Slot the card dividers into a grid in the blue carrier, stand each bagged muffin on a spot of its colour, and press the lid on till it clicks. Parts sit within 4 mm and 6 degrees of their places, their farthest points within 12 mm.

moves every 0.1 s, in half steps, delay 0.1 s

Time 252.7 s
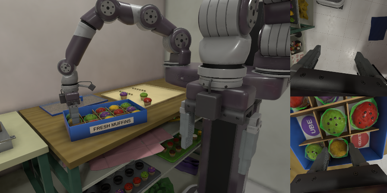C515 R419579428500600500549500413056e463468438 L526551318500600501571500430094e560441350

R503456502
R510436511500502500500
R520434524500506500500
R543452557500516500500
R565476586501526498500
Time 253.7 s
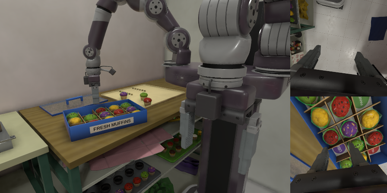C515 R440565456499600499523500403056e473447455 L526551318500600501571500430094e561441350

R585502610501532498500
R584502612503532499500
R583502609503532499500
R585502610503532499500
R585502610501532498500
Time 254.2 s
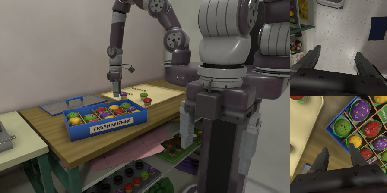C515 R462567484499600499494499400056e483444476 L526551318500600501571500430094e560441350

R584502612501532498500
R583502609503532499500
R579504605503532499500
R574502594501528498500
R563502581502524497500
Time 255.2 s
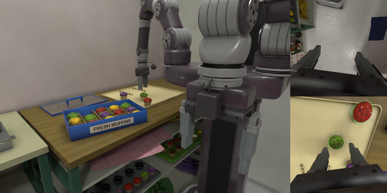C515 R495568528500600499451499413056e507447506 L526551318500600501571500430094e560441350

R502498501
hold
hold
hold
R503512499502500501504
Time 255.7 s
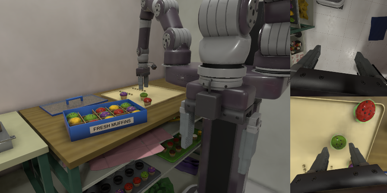C515 R496568529501600500450500413056e507447506 L526551318500600501571500430094e560441350

R503528499
R501540498500500500500
R501546498
R501542498
R503532499
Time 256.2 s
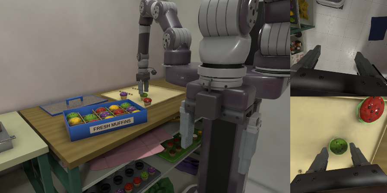C515 R495578529501600500450500414060e505453510 L526551318500600501571500430094e560441350

R503516499
hold
hold
hold
hold
R501498498500500500497
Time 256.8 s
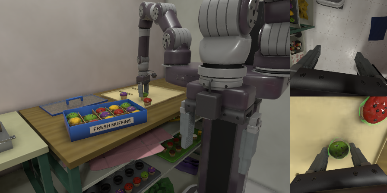C515 R496581529500600500450500413060e504457512 L526551318500600501571500430094e560441350

hold
R501498498500500500497
hold
R503498499500500500497
hold
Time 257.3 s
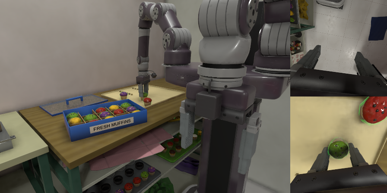C515 R495581529501600500450500413052e504457512 L526551318500600500571500430094e560441350

R503498499500500500497
hold
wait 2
R500478500
R500456500
R501436498
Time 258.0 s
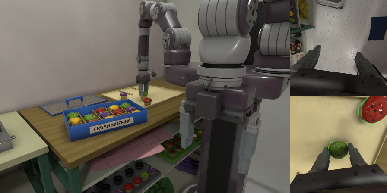C515 R495578530501600500450500413052e504456511 L526551318500600500571500430094e560441350

R501426494
R493428473499502502500
R488440443499504502500
R480466410500508500500
R474486388500510500500
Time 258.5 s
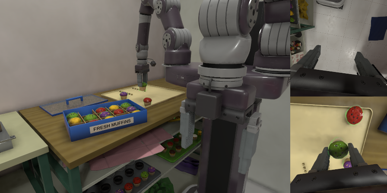C515 R493562521500600501448500415052e507441500 L526551318500600500571500430094e560441350

R471496379498510499500
R472498377498510499500
R473500378497510501500
R473500376499510502500
R473500376499510502500
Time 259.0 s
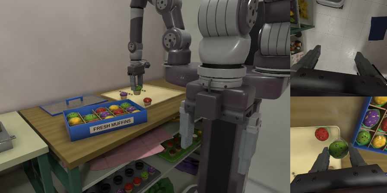C515 R485561490500600501440501420052e498436483 L526551318500600500571500430094e560441350

R472498377497510501500e479500408 Le500498500
R473500378498510499500e485504406
R473498378500510500500e489504407
R474498386499508502500e488504416
R478502398497508501500e487508429
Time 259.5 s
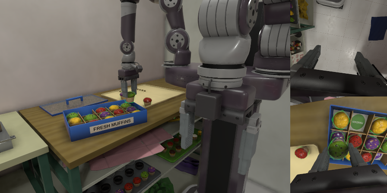C515 R477561459500600502433501426052e492436459 L526551318500600500571500430094e560441350

R480508413497506501500e485512440
R484510430497506501500e487514452
R490514447e486514461
R494514464e488516474
R498510480e494512487 Le498502499
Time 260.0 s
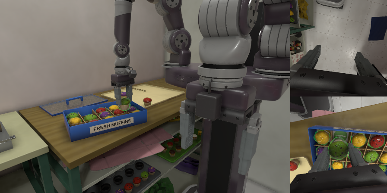C515 R473564440500600501430501429052e489439444 L526551318500600501571500430094e561442350

hold
hold
hold
R502512501
R502528501
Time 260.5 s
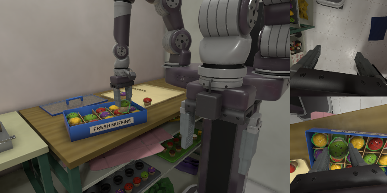C515 R473565438500600500430500429052e488440442 L526551318500600501571500430094e561442350

R503540502
R503542502e480540495 Le498500499
R504538500e490538496 Le497500498
R503530499e492532498 Le497500498
R502522501e490524496 Le497500498
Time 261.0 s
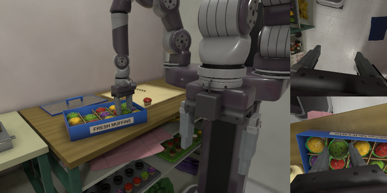C515 R473576438500600500430500429052e483449441 L526551318500600501571500430094e560441350

R502518501e494518499 Le497500498
hold
hold
hold
R502500501500502500504
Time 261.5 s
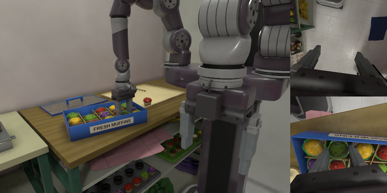C515 R473579438500600500430500429052e482453441 L526551318500600501571500430094e560441350

hold
R503500499500500500500
hold
hold
hold
R502478501
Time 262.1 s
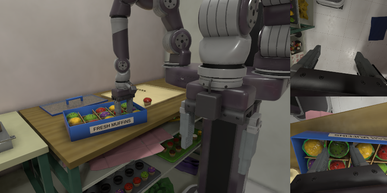C515 R473579438500600500429500429055e482453440 L526551318500600501571500430094e560441350

R503456502
R509438512500496500500
R516436531500488500500
R532456566500476500500
R547482599501466498500
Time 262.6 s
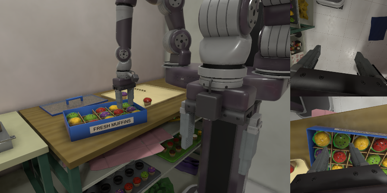C515 R475567443499600500434499425056e489443444 L526551318500600501571500430094e560441350

R559498618501460498500
R562504625501456498500
R562504625499456497500
R560500624500456500500
R557500617503458499500
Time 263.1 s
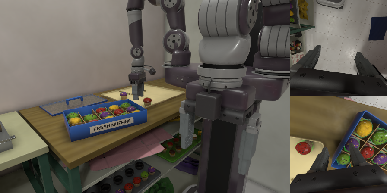C515 R490567473500600498465499406056e494441469 L526551318500600501571500430094e560441350

R553500609504462500500
R546500594504468500500
R538500580503472499500
R529500560504480498500
R521500543504486498500
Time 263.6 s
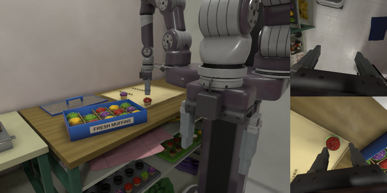C515 R502568497499600499495499400056e506442491 L526551318500600501571500430094e560441350

R511498523503492499500
hold
hold
hold
R501514498500500500504
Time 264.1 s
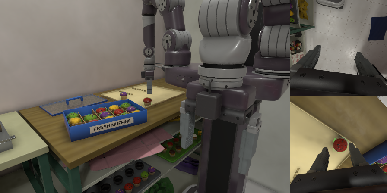C515 R504568501500600500500500400056e509442494 L526551318500600501571500430094e560441350

R499528497
R499540497
R500546496
R500542496
R501530498
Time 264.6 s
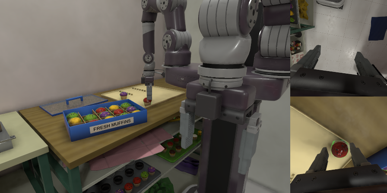C515 R504578501500600500500500400060e508451494 L526551318500600501571500430094e560441350

R503516499
hold
hold
hold
R500498500500500500497
hold
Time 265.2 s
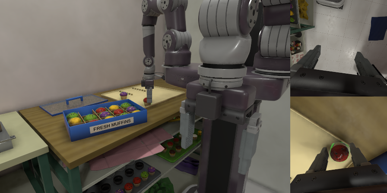C515 R504581501500600500500500400060e508455493 L526551318500600501571500430094e560441350

R503500499500500500497
R503498499
R502498501500500500497
hold
R500498500500500500497
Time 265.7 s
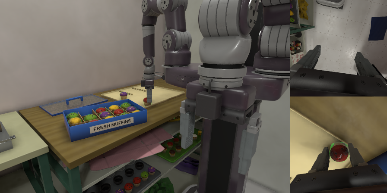C515 R504581501500600500500500400052e508455493 L526551318500600501571500430094e560441350

hold
R503498499
hold
hold
hold
R500480500
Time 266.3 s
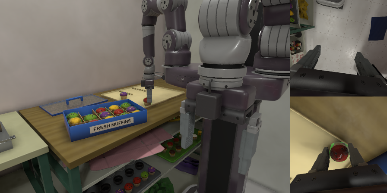C515 R504581501500600500500500400052e508455493 L526551318500600501571500430094e560441350

R500460500
R502444501
R501436498
R491430488500494500500
R477436472500488500500
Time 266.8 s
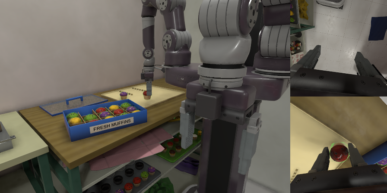C515 R503568500500600500500500400052e508444493 L526551318500600501571500430094e560441350

R457462448500478500500
R439484428498468499500
R431496418497464501500
R430500415499464502500
R431502413499464502500
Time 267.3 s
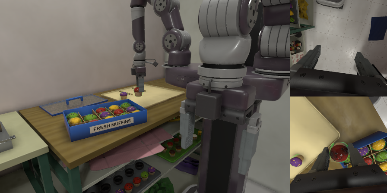C515 R489561484501600501525500403052e497435481 L526551318500600500571500430094e560441350

R436500421499466502500
R450502439497472501500
R468502460497482501500
R477502469499486502500
R480498471497486501500
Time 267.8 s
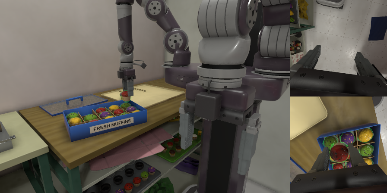C515 R475562469501600502547501412052e485436466 L526551318500600500571500430094e560441350

R478498470497486501500e486502477 Le500502500
R466498463497484501500e493504470
R453500439497474501500e498510450
R437496422499466502500
R433498417499464502500
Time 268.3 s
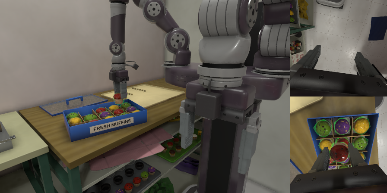C515 R465562457501600500562500422052e481437458 L526551318500600500571500430094e560441350

R432496416499464502500
R431498418499464502500
R430498420499464502500
R431498421497464501500
R436500424497466501500
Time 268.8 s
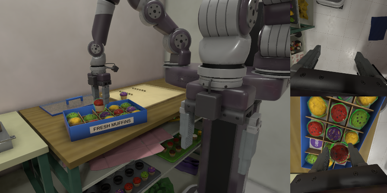C515 R446562435500600501584500446052e477442443 L526551318500600500571500430094e561441350

R439500430499468502500
R449502438499472502500
R457506451499478502500
R466510460499482502500
R476512471499486502500
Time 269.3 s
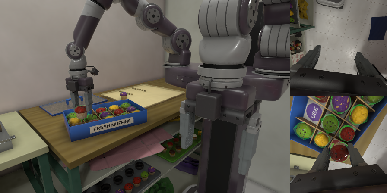C515 R432563419501600500595500469052e472450433 L526551318500600501571500430094e561441350

R484510481499492502500
R494504491
hold
R502498501
hold
R502504501
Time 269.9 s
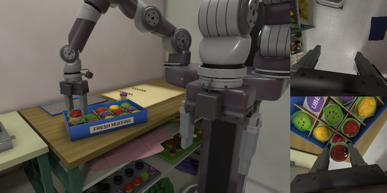C515 R429565415500600500597500474052e470454431 L526551318500600501571500430094e561441350

R502516501
R502528501
R502536501
R502538501
R502534501
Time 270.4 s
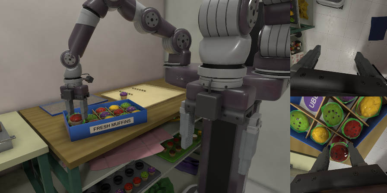C515 R429571416500600500596500474052e468458430 L526551318500600501571500430094e561441350

R502528501
R503520502
R502514501
hold
hold
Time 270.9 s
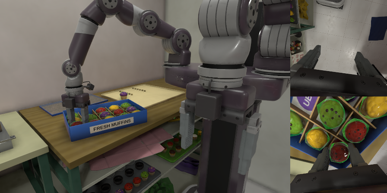C515 R429579416500600500596500474051e465464429 L526551318500600501571500430094e561441350

hold
R503500499500500500504
hold
hold
hold
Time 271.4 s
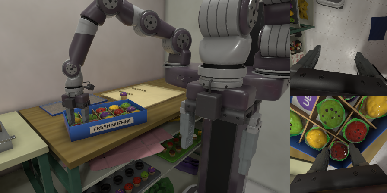C515 R429579416500600500596500474056e465464429 L526551318500600501571500430094e561441350

hold
hold
R502480501
R503458502
R504438512500502500500
R510434530500508500500
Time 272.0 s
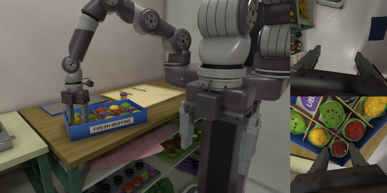C515 R429573416500600500596500474055e466461430 L526551318500600501571500430094e561441350

R519452565500520500500
R529476602500532500500
R535494622501538498500
R537500631501540498500
R537502631501542498500
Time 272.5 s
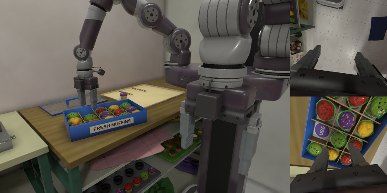C515 R435565439500600500587500451055e470449442 L526551318500600501571500430094e561441350

R537502631501540498500
R538502633503540499500
R539502632503542499500
R537502631502542501500
R536502632502540501500
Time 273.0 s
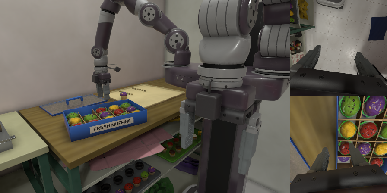C515 R444566473500600499563499423055e473446465 L526551318500600501571500430094e561441350

R537504631503540499500
R539504632503540499500
R537502631503540499500
R537502631503540499500
R537502623501538498500
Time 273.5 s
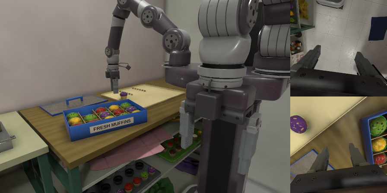C515 R453567507500600499532499405055e480448487 L526551318500600501571500430094e561441350

R533502614501536498500
R529502598503530499500
R524502580503524499500
R517500560503518499500
R512500542502514501500
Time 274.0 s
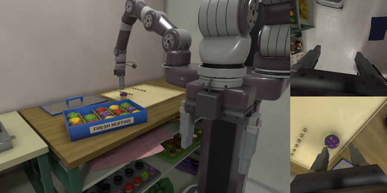C515 R461568533500600499504499400055e487454503 L526551318500600501571500430094e561442350

R507500523502508501500
hold
hold
hold
R503498499
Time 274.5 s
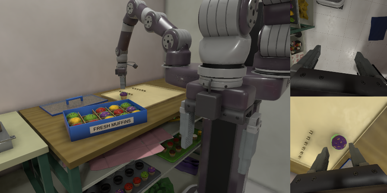C515 R462568537500600500500500400055e489456506 L526551318500600501571500430094e561442350

R503500499500500500504
R501512498
R499526497
R499540497
R501546498
R501540498
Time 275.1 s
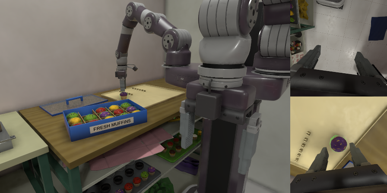C515 R462574536500600500500500400059e487459507 L526551318500600501571500430094e560442350

R501530498
R503514499
R503504499
hold
hold
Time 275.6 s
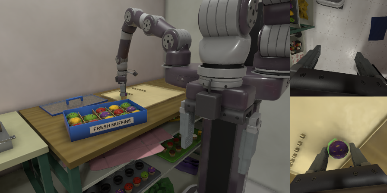C515 R461581536500600500500500400059e485465509 L526551318500600501571500430094e561442350

R502496501500500500497
hold
R503498499500500500497
hold
R501498498500500500497
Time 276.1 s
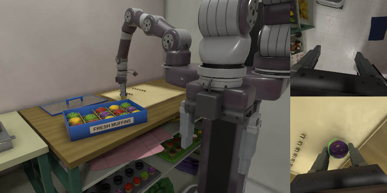C515 R461581536500600500500500400053e485465509 L526551318500600501571500430094e561442350

hold
R502498501500500500497
R503498499
hold
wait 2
R502478501
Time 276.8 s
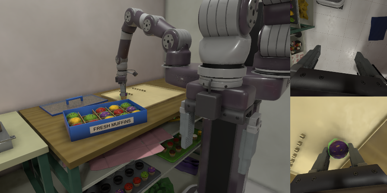C515 R461581536500600500500500400051e485465509 L526551318500600501571500430094e561442350

R502456501
R500436500
R499426495
R491428473500508500500
R480440448500518500500
